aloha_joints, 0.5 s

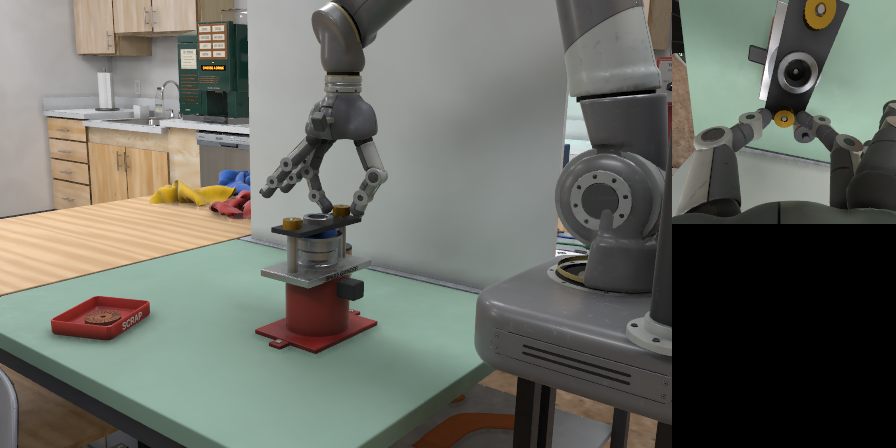R joints -2 7 -3 114 -18 68 -36, 505 -10 205, 0 0 -100, 96 26 0, 33, tips 0 -29 176, 30 125 157, 0 27 178, -30 124 157. Torso joints 689. Camera -218 831 415, 64 -74 -22, -75 -66 1
[-0.029, 0.126, -0.054, 1.994, -0.321, 1.195, -0.621, 0.22, 0.000, -0.029, 0.176, 0.030, 0.125, 0.157, 0.000, 0.027, 0.178, -0.030, 0.124, 0.157, 0.689]

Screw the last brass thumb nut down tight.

[0.027, 0.125, 0.005, 1.995, -0.325, 1.193, -1.412, 0.16, 0.000, -0.025, 0.176, 0.030, 0.124, 0.157, 0.000, 0.023, 0.178, -0.030, 0.125, 0.157, 0.689]
